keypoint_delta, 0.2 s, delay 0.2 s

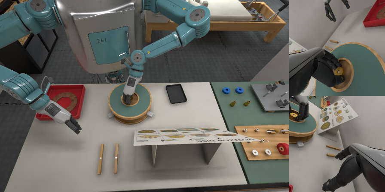R -295 593 253, 0 100 0, 84 0 -54, 84, tips 15 -3 124, 21 93 128, 4 98 125. L -55 652 425, 0 100 0, 31 0 95, 24, tips 15 -27 124, 24 -65 125, 6 -66 125. Base. Camera 736, 3 83 56, 100 -3 0

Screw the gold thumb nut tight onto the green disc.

R499500500497500503505500498t500500500i500505498m500500500 L500499500502500483496501520t502482495i499508498m500511496 B500500500
